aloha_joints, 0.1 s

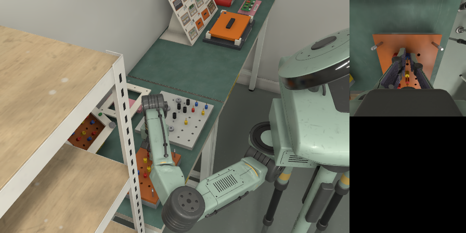R joints -51 102 75 124 -108 -95 32, 593 -91 49, 0 0 -100, -95 32 0, 10. Torso joints 569. Base. Camera 451 755 1094, 6 -71 -71, -100 -8 0
[-0.882, 1.772, 1.314, 2.173, -1.884, -1.660, 0.566, 0.08, 0.569, 0.000, 0.000, 0.000]

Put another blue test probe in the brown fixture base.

[-0.882, 1.771, 1.315, 2.174, -1.882, -1.659, 0.566, 0.17, 0.569, 0.000, 0.000, 0.000]
